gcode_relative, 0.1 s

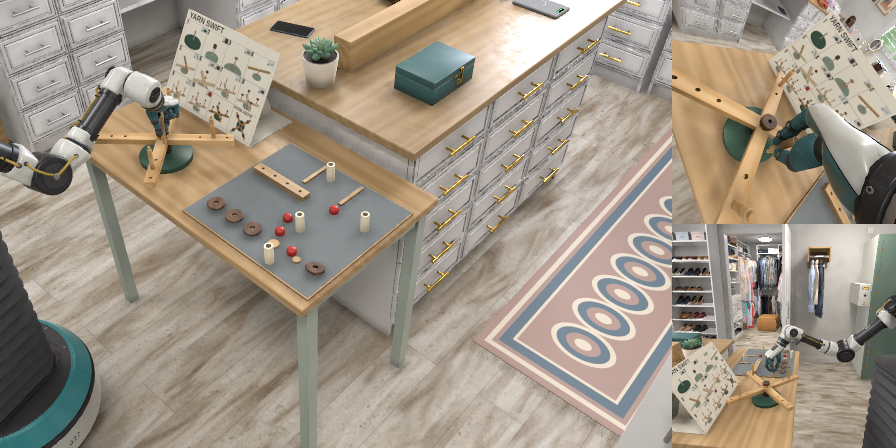R 576 -336 949, 0 0 -100, 93 36 0, 3, tips 15 36 124, 25 52 126, 6 57 125, -10 42 58, -22 41 53. Base. Camera -625 -1480 2088, 65 32 -69, 46 -89 2

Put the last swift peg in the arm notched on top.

G91 G1 X-2.7 Y21.6 Z2.8 A0.0 B0.0 C1.2 S0.0
